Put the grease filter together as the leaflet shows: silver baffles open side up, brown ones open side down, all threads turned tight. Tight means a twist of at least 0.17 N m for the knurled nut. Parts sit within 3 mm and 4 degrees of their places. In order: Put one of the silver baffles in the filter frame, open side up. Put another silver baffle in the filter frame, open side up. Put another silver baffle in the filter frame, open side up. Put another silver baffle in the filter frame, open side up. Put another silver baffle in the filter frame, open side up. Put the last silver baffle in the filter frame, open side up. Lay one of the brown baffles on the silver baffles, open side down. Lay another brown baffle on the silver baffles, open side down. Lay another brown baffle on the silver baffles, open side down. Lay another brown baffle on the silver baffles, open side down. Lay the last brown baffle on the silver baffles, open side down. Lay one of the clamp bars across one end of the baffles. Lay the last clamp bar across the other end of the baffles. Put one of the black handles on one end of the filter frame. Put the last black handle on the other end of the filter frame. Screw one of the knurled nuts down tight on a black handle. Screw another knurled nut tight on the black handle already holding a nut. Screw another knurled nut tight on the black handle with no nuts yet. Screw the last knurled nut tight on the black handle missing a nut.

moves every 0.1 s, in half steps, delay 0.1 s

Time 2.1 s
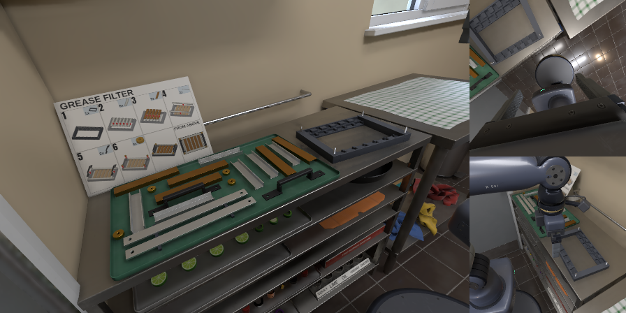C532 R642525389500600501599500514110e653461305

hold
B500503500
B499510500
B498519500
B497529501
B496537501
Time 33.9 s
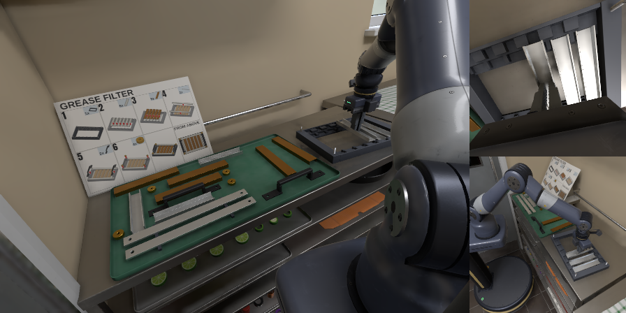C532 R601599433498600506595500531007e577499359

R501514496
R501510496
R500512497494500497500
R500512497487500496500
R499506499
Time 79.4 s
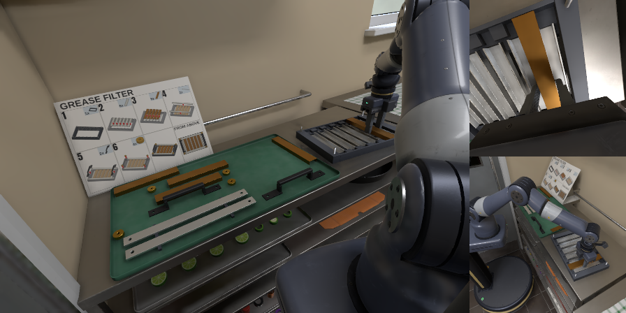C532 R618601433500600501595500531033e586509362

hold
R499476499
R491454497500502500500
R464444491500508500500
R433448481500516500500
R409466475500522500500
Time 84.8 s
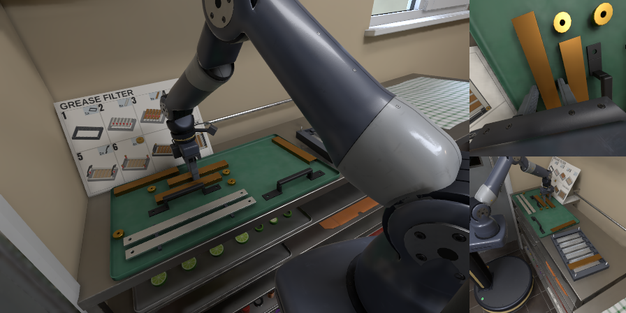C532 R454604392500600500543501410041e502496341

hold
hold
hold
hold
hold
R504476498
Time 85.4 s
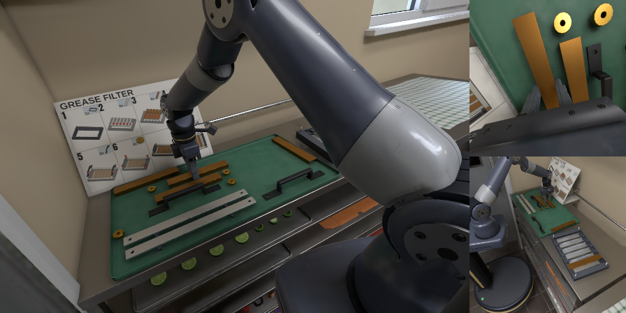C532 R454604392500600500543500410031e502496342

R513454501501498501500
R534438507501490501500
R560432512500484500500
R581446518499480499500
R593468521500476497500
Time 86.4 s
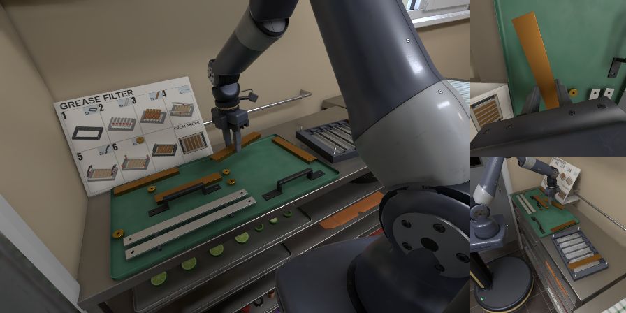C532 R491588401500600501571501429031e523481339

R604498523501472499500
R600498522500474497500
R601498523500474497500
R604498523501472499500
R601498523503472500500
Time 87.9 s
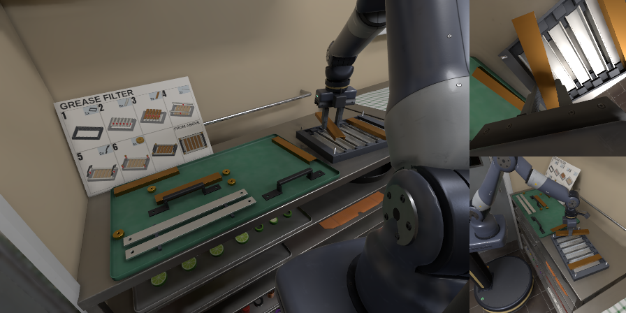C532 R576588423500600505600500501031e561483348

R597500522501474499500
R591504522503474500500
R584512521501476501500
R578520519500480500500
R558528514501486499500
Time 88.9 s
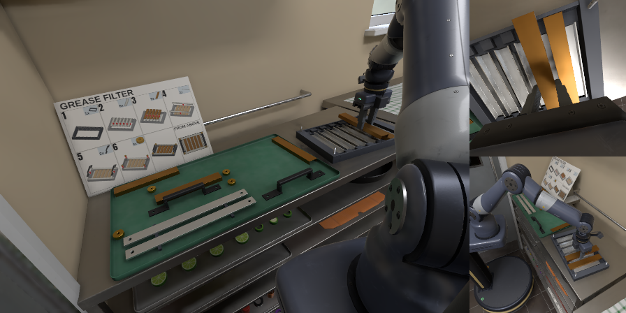C532 R608595431499600506595499531031e580499357

hold
R497498497
hold
R497498497
hold
hold
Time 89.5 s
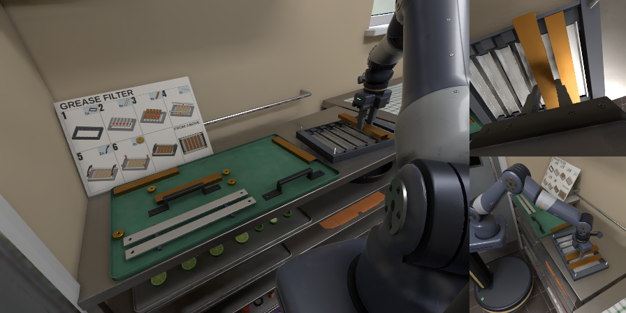C532 R607595431499600506595500531031e580498357

hold
R500508497
R500516497
R500516497
R501512496
R501514496496500499500
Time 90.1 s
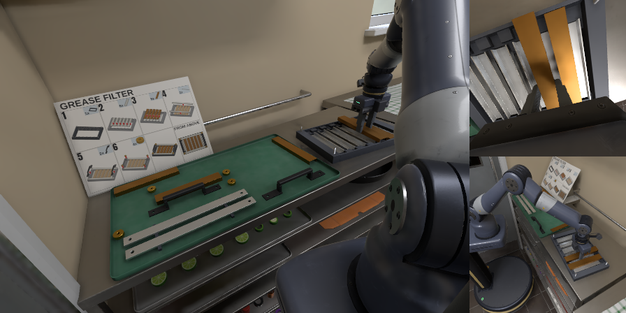C532 R607599430499600506595500531031e580499358

R500516497490500496500
R499510499
hold
R500498497
hold
R500498497500500500510
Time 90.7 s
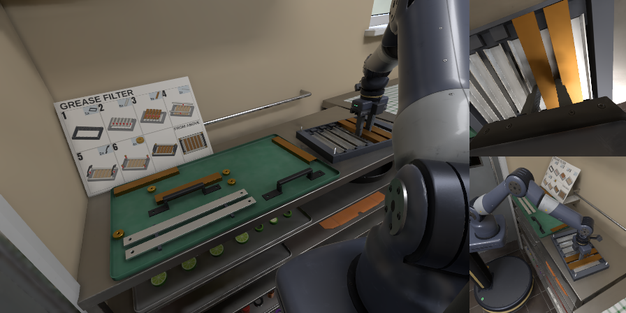C532 R607601430500600501595499531031e580503360

hold
hold
hold
hold
R503498500500500500493
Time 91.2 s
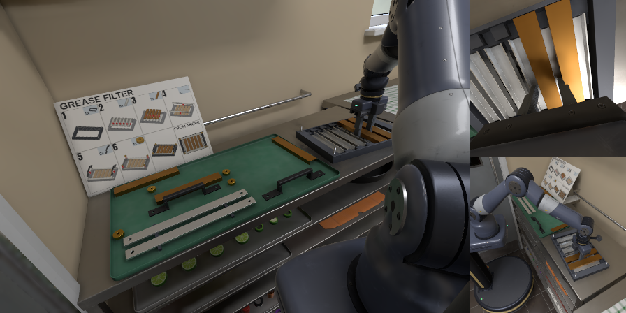C532 R607601430500600501595500531041e580502360

hold
hold
hold
R497478497
R493454496500502500500
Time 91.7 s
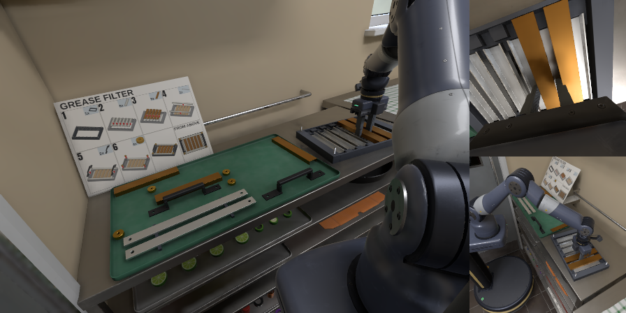C532 R608601430500600501595500531034e580503360

R466444487500508500500
R435450475500516500500
R415468468500522500500
R403486464500526500505
R398498462500526500500
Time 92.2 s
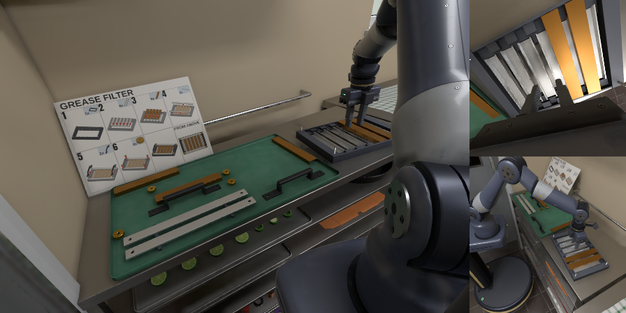C532 R592590425500600501598500517034e572491354

R398498462500526500500
R401498462500526500500
R400498461499526501500
R401498462499526501500
R401498465500526500500
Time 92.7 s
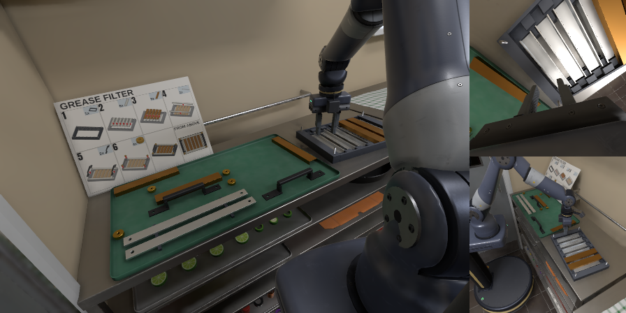C532 R561590414501600500599499490039e556481345

R400498464500526500500
R403498464500526503500
R398500462500528503500
R398500462499526501500
R400498461500526500500
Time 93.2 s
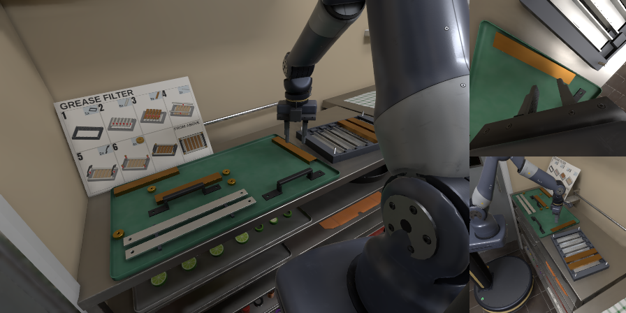C532 R533590404500600500594500465039e543477340

R403498464500526500500
R400498464500526503500
R404500465500526503500
R401498465500528500500
R400498464500528500500
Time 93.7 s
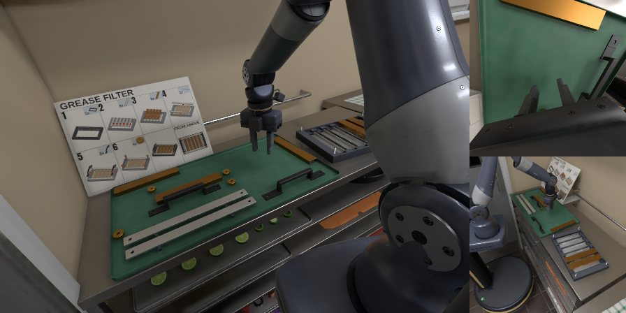C532 R508590395500600500583500445039e534476336

R398500462500526503500
R403500464500526503500
R403498467500526500500
R400498464500526500500
R403500464500526503500
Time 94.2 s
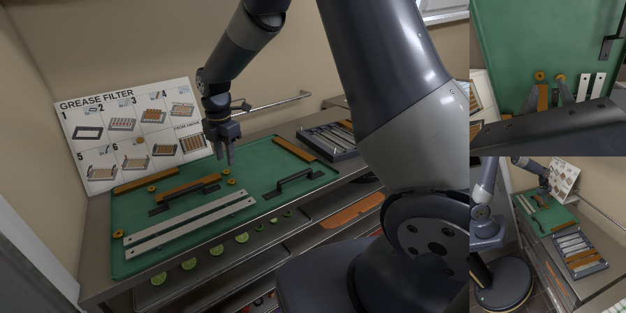C532 R479590385500600501566500425039e521478332

R403498464500526503500
R403500467501526501500
R411504469501524501500
R434514474499518501500
R458520483499512501500
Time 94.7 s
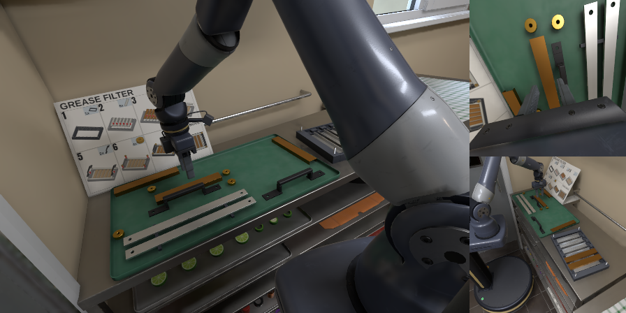C532 R452591375500600501546501411039e505485329

R481514494
hold
hold
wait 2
R503500500
R506500500
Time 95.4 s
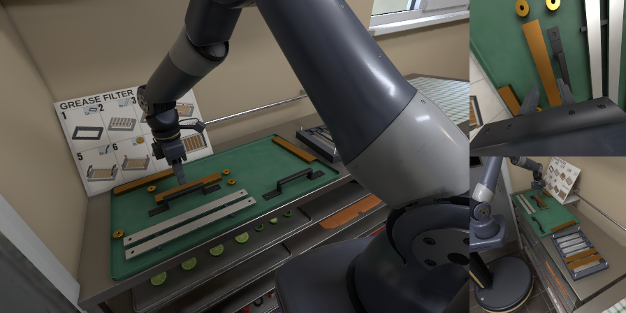C532 R449593375499600500544501410039e503486330

hold
hold
hold
R503518500
R501538501
R503542500
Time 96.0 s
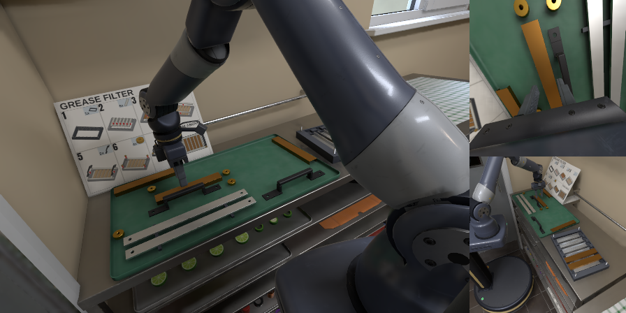C532 R450596375499600500544501410039e503487330

R501534499
R501518499
hold
hold
R504498498501500501480
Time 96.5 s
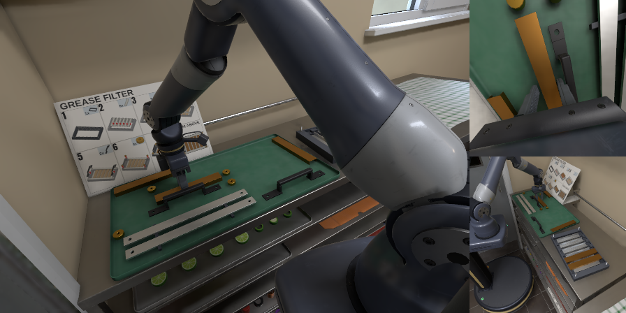C532 R449603375499600500544501410039e500490332

hold
R501498499500500500500
hold
hold
hold
R506478500
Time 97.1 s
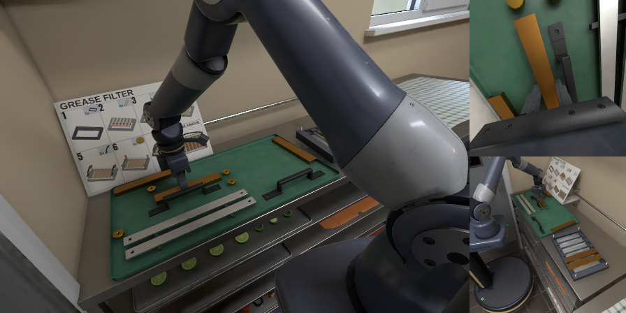C532 R449603375499600501544501410031e500490332

R511456502500498500500
R534440510500492500500
R557434518500484500500
R576446524500480500500
R590464529500476497500
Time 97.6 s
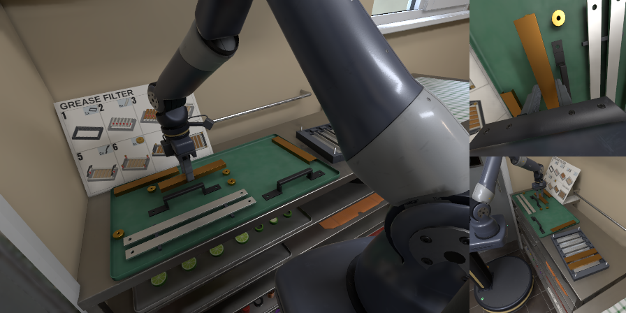C532 R456591377499600501550501413031e508483330

R596484532500474497500
R599494532501472499500
R599496532501472499500
R600498533501474499500
R600498533501474499500
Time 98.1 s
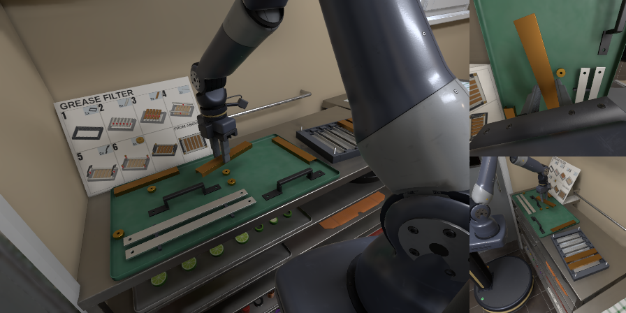C532 R482586386500600501570501428031e522476331

R599498532501474499500
R600498533501472499500
R599498532501472499500
R599498532501472499500
R599498535501472499500
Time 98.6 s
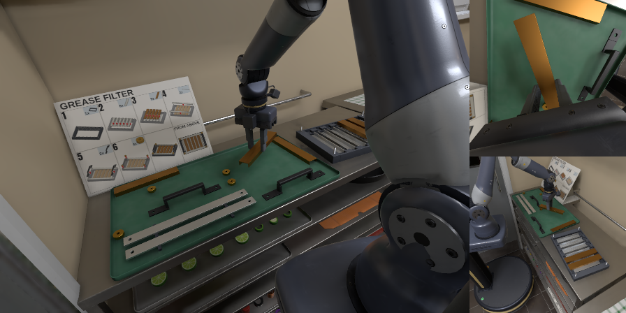C532 R509586396500600502586501449031e534474333

R595500534501474499500
R597500533501474499500
R599498532501474499500
R600498533501472499500
R597498533501472499500
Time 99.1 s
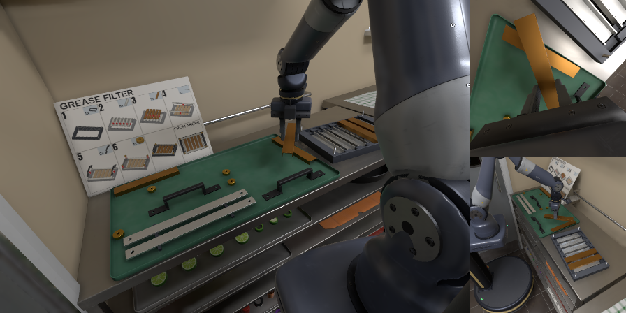C532 R537586406500600503596501472031e545475338

R596498532501474499500
R597498533503472500500
R599498535503472500500
R596500532501474499500
R597500533501474499500
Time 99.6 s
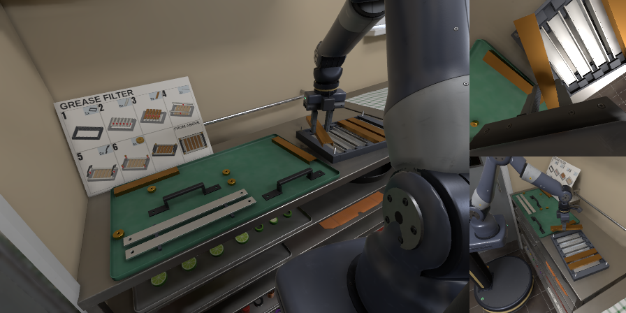C532 R564586415499600505600501499031e557479343

R593500532503474500500
R589504531503474500500
R583512528501476499500
R576520524501480499500
R553528517503486500500
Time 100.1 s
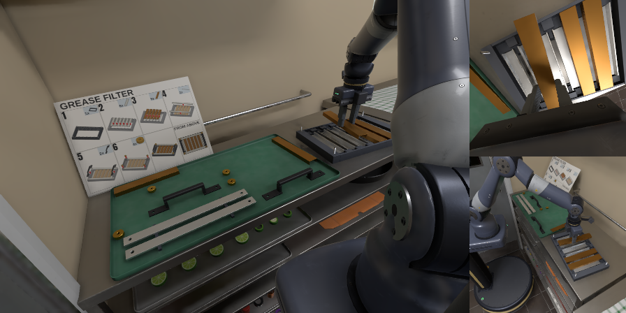C532 R591589425498600505597500525031e572489352

R534530510503490500500
R514518505
R503506500
hold
hold
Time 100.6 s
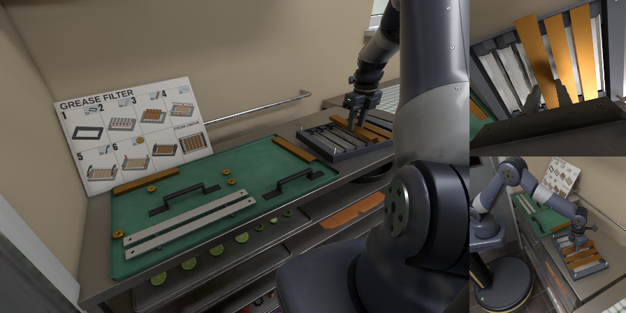C532 R597594427498600506595500531031e575493354

hold
hold
hold
R497496497
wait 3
R500500497
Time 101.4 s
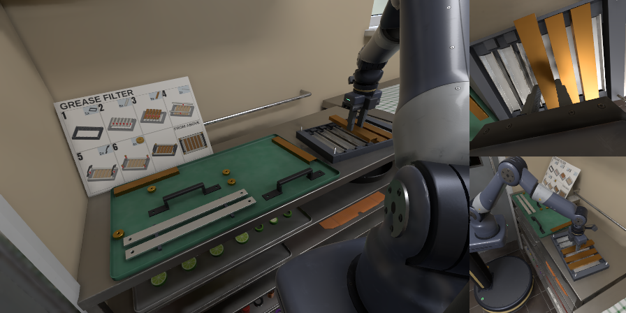C532 R597594427498600506595500531031e574492354

R501502499499500499500
R500510500
R499516499
R500514494
R501512496
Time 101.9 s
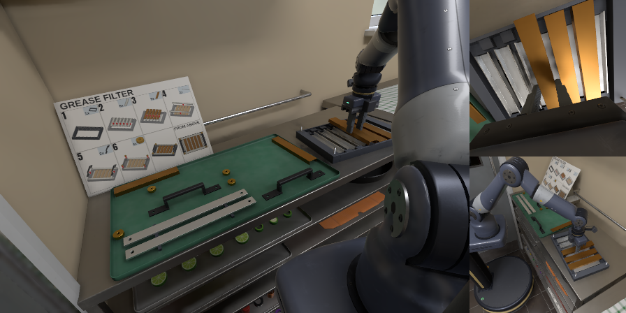C532 R597597427499600505595500531031e575494355

R500514497494500500500
R500514497489500498500
R500508497
R500502497
hold
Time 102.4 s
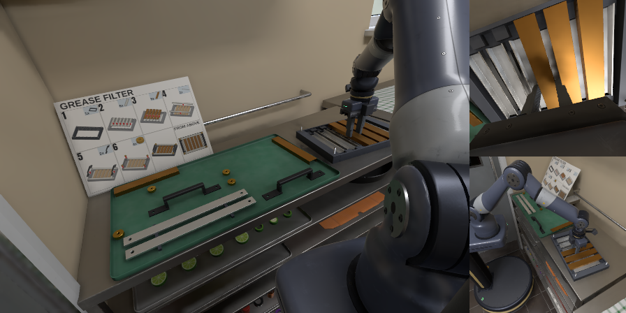C532 R597600427500600500595500531031e575497358

hold
R500500497500500500510
hold
R500498500
hold
hold
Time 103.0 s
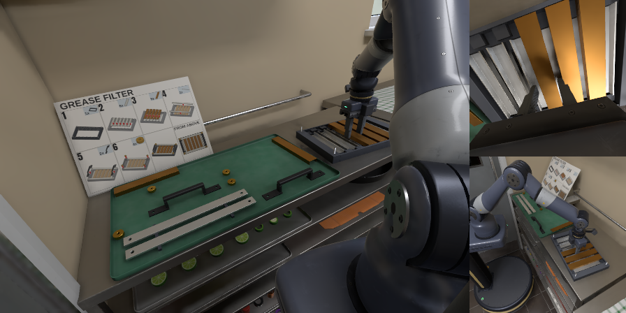C532 R597600427500600500595501531041e575497358

R503498500501500499493
hold
hold
hold
hold
R497476497
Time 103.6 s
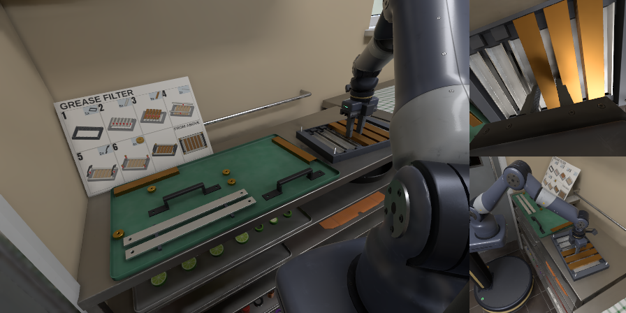C532 R597600427500600500595500531034e575497358

R490456496500502500500
R460450490500508500500
R429456483500516500500
R409472478500520500500
R400490475500522500475
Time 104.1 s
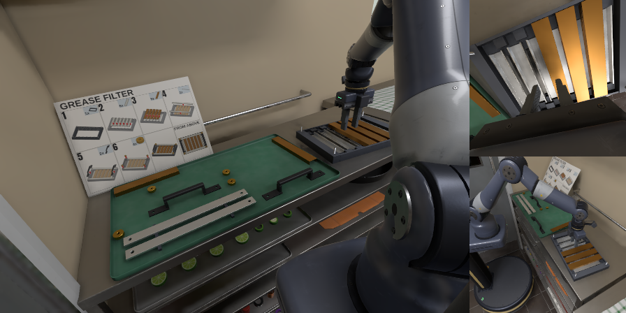C532 R586590425500600500597500523034e567488352

R397498475500522500500
R399498477500522500500
R394498475499522501500
R396500477499522501500
R397500475501524501500
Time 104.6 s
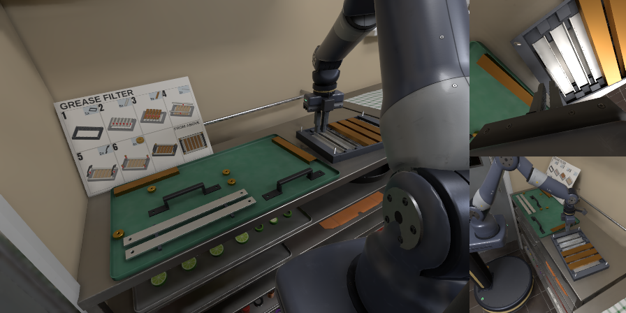C532 R560590419500600500600500504007e556483349

R400498475501522501500
R399496477499522501500
R399500477499522501500
R397500475500522500500
R397498475500522500500
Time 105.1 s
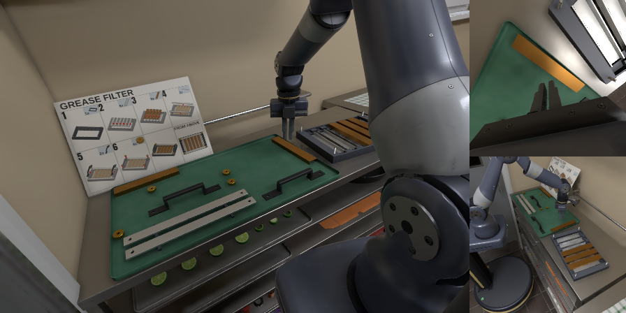C532 R529590412500600500598500480007e540481344

R399498477501524501500
R402498476500522503500
R399498477499522501500
R397500478500522500500
R400500478501522501500
